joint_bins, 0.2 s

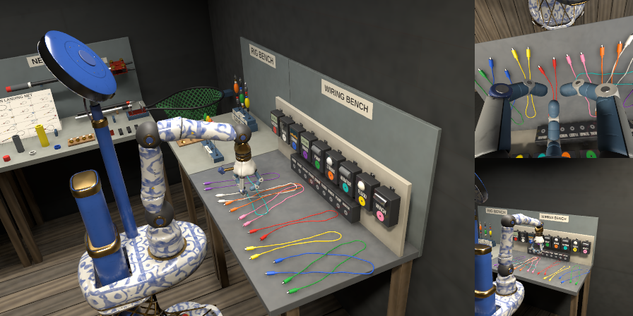R joints 11 -1 -1 107 0 75 -63, 402 -74 1032, -1 0 -100, 62 78 -1, 23, tips 0 -20 133, 17 10 133, -17 10 133. Torso joints 440. Base. Camera -45 -1334 1930, 28 83 -49, 92 -37 -10

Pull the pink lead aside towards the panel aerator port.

119 146 136 128 128 110 198 41 128 128 128 128 128 128 128 128 128 128 128 128 128
